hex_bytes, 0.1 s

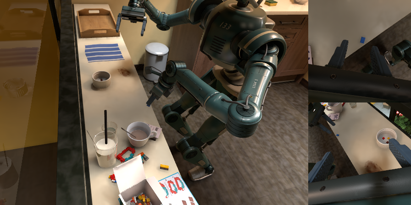R -72 435 980, -10 56 -82, -99 1 12, 110. L 56 610 696, -33 93 19, 50 0 87, 45. Camera 666, 7 67 74, 99 -10 0

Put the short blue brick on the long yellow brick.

80080080080080080000080881182E7F280A82F972
